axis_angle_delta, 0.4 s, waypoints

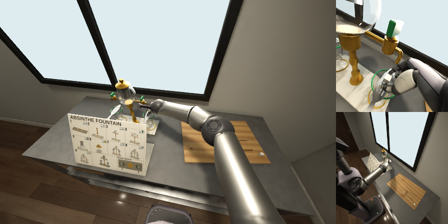R 601 228 162, -3 47 -88, 100 4 -2, 18, tips 13 18 104, 13 61 106, 6 37 62, -8 34 56. Base. Head 11 46. Camera 131 14 681, 68 13 -72, 18 -98 0

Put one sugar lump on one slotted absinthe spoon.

position: 0.0 0.0 0.0; gripper: 0.4; thumb: 0.0 1.0 -0.1; index: 0.0 -1.1 -0.2; middle: 0.0 0.0 -0.3; ring: 0.0 0.0 -0.2
